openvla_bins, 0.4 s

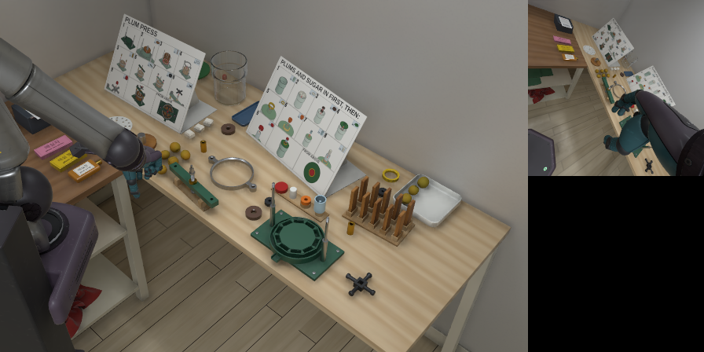R -289 19 1424, -1 74 68, 9 -67 73, 47, tips 15 16 124, 24 78 125, 6 80 125, -10 40 65, -21 39 59. Base. Camera 1391, 1 -73 -68

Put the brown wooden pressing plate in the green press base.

85 85 174 128 128 128 135 128 124 128 128 131 128 128 129 128 128 128 129 128 128 128 128 128 128
